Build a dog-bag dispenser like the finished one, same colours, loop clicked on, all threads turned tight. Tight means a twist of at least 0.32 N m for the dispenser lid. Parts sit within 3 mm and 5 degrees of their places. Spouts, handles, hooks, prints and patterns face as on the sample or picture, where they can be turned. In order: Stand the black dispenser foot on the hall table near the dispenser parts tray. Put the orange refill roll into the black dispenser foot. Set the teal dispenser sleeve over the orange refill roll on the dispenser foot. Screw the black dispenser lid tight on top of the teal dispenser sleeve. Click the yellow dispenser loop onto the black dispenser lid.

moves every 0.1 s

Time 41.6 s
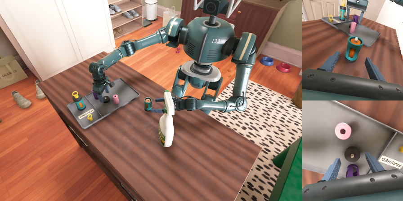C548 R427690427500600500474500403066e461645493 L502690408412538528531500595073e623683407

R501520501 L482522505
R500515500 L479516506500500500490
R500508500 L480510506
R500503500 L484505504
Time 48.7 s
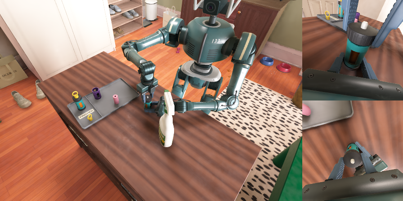C548 R493677411500600500577500564047e466638479 L492696411412537529531500595046e613684412

hold
L501507499
R500497500500500500510
hold
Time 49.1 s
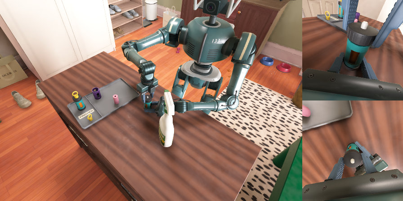C548 R493676411500600499578501563053e466638479 L492696411412537529531500595046e613684412

hold
hold
R500502499501496500500
R500502500501478500500
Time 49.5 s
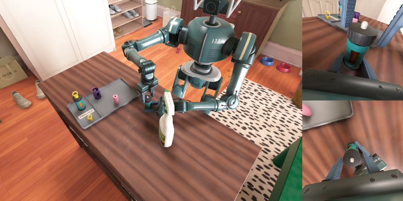C548 R494676411500600500574500568057e466638478 L492696411412537528531500595046e613684412

R500502500500459500500
R499502500500450500500
R499502499501448500500
R499502499501447500500
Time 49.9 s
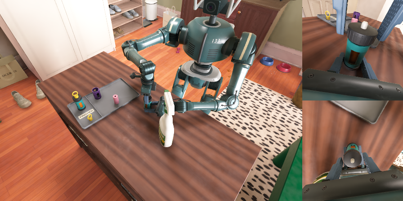C548 R494676411500600500510500600057e466637478 L492696411412537528531500595046e613684412

R500501499500447500500
R500501500500447500500
R500502500500447500500
R499501500501448500500
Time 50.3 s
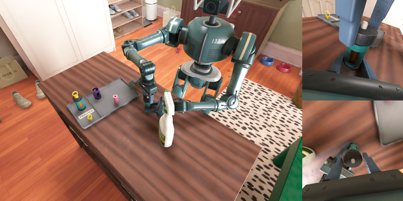C548 R494677411500600500437500577057e466637479 L492696411412537528531500595046e613684412

R499501500501447500500
R500501499500448500500
R500501499500448500500
R500500500500447500500
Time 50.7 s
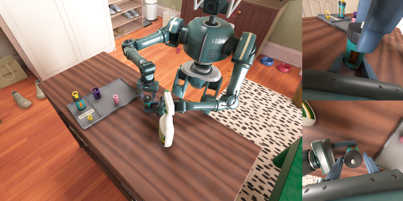C548 R494677411500600500401500511057e466636479 L492696411412537528531500595046e613684412

R500500500501447500500
R499500500501447500500
R499500499501448500500
R499500499500448500500
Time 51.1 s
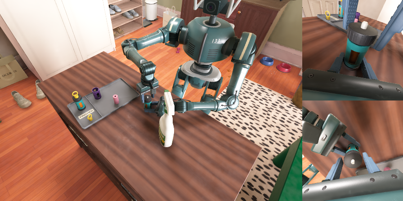C548 R493677411499600500421500439057e466635479 L492696411412537528531500595046e613684412

R500500499500447500500
R500501500501447500500
R500501500501448500500
R500500500501448499500
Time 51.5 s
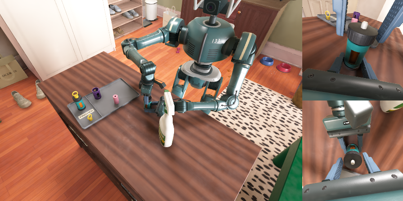C548 R494677411499600500487500401057e466635479 L492696411412537528531500595046e613684412

R499500500501448500500
R499501499500448500500
R500501499500447500500
R500500500501448500500
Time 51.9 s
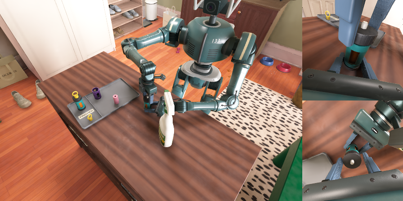C548 R494677411500600500560500420057e465634479 L492696411412537528531500595046e613684412

R499500500501448500500
R499500499501447500500
R500501499500447500500
R500501499500448500500
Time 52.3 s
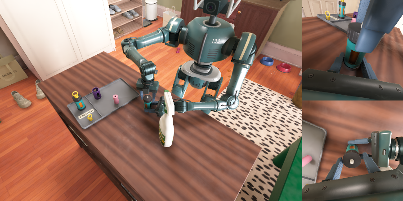C548 R494677411500600499599500485057e465634479 L492696411412537528531500595046e613684412

R499500500501451500500
R499500500501469500500
R500500500500488500500
hold
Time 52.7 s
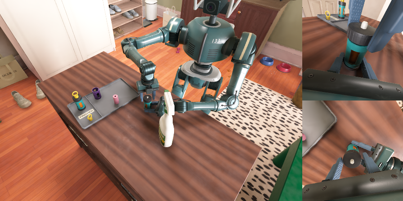C548 R494677411500600499597500523057e465633479 L492696411412537528531500595046e613684412

R500500499500500500483
hold
hold
hold
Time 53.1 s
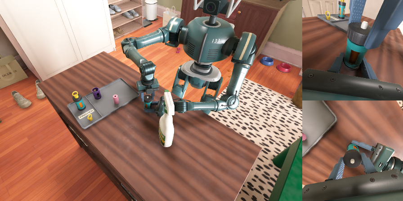C548 R493677411499600499597501523047e465633479 L492696411412537528531500595046e613684412

hold
R500501500500500499492
hold
hold
R501501500500522500500
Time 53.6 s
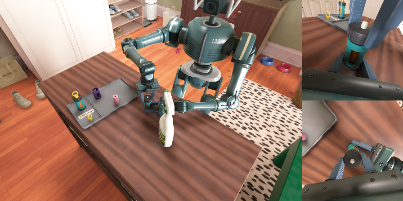C548 R493677411500600499598500520047e465633479 L492696411412537528531500595046e613684412

R501501500500543500500
R501501500500552499500
R500501500499553499500
R501501500499553499500e499497501
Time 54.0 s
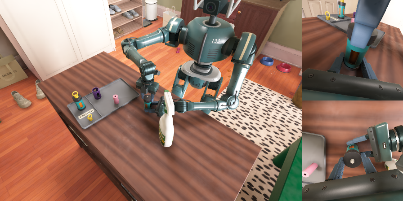C548 R493677411499600500585500447047e465634479 L492696411411537528531501595046e613684412

R501501500499554499500
R501501499499554499500 L501507499500500498500
R501501499499553499500
R501501499499553500500
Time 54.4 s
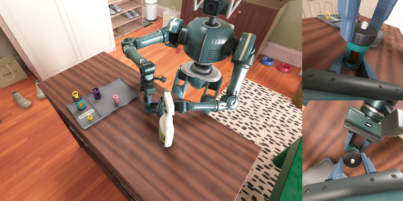C548 R493677411500600500523500403047e465633479 L492696411411537528531501595046e613685412

R501501499499553500500
R501501499499553500500
R501501499499554500500
R501501499499554500500
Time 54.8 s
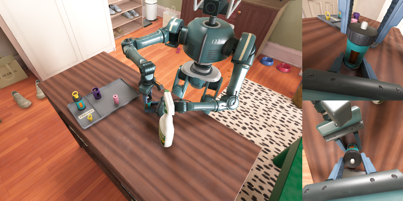C548 R493677411500600501448501414047e465634479 L492696411411536529531500595046e613685412

R501501498499553500500
R500501498499553501500
R500501498499554501500
R500501498499554501500
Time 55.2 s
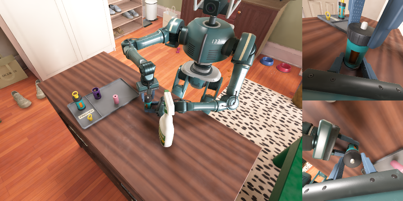C548 R494677411500600501403501475047e466635479 L492696411411536529531500595046e613685412

R500501498499553501500
R500501498499553501500
R499501499500554501500
R499501499500553501500
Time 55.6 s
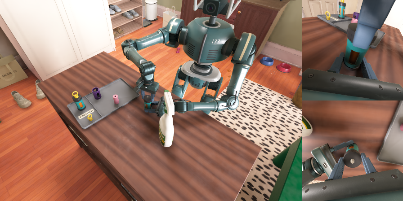C548 R494677411501600500414501550047e466636479 L492696411411536529531500595046e613685412

R499501499500553501500
R499501499500553501500
R499501499500553501500
R499501499500553501500
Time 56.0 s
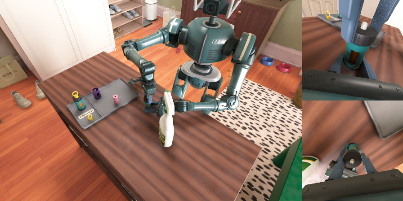C548 R494677411501600499474501596047e466637479 L492696411412537529531500595046e613685411

R499501499501553500500
R499501499501553500500
R499501500500553500500
R499501500500553500500
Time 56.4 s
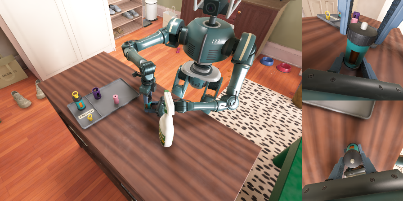C548 R494677411500600499549501587047e466638479 L492696411412537529531500595046e613685411

R499500500501550500500
R499500500501531500500
R500500500
R500500500500502500500
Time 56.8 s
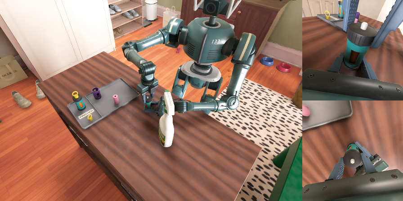C548 R494677411500600499578501563047e466639478 L492696411412537529531500595046e613685411

hold
hold
R500500500501500499510
hold
hold
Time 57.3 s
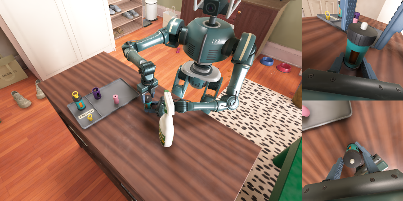C548 R494677411500600500578500563057e466639478 L492696411412537529531500595046e613685411

R499501500500500500500
R499501499500496500500
R499501499500479500500
R500500500500459500500
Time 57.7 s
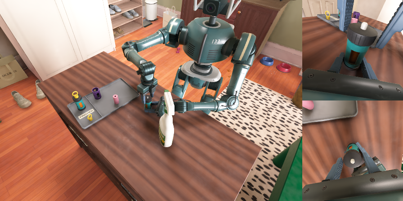C548 R494677411500600500563500578057e466639478 L492696411412537529531500595046e613685411

R500500500500450500500
R500501500501447500500
R499501499501447500500
R499500499500447500500
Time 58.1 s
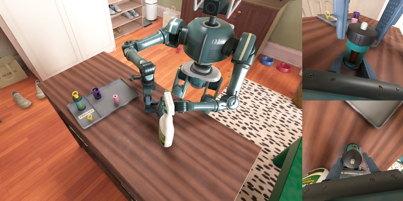C548 R494677411501600500490500600057e466638478 L492696411412537529531500595046e613685411

R499500500500447500500
R500500500500448500500e499494501
R500500500500448500500
R500501500500447500500
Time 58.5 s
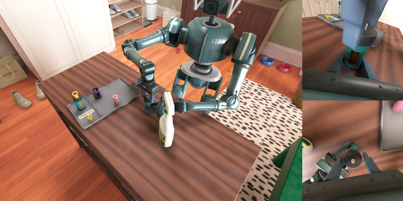C548 R494677411500600500423500564057e466636479 L492696411412537529531500595046e613684412

R499501500501448500500
R499500499501448500500
R499500499500447500500
R500501500500447500500
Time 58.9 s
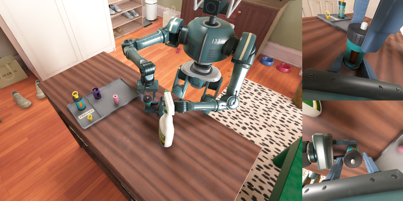C548 R494677411500600500400500501057e466635479 L492696411412537529531500595046e613684412

R499501500500448500500
R499500499501447500500
R499500499501447500500
R500501500501448500500
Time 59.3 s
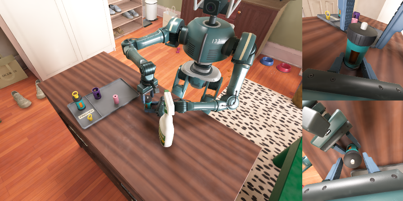C548 R494677411500600500435500424057e466635479 L492696411412537529531500595046e613684412

R500501500500447500500
R500500500500447500500
R499500500501448500500
R499501499501448500500
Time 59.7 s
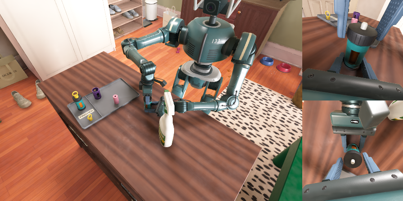C548 R493677411499600500506500400057e465634479 L492696411412537529531500595046e613684412

R500501499501447499500
R500500499500447499500
R500500500500447500500
R499500500500447500500
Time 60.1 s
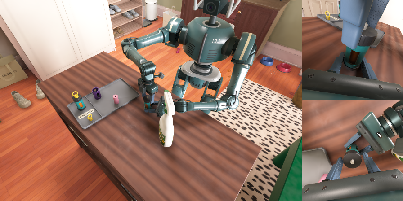C548 R494677411500600499574500433057e465634479 L492696411412537529531500595046e613684412

R499501500501447500500
R499501499501447500500
R500500499500448500500
R500500500500451500500
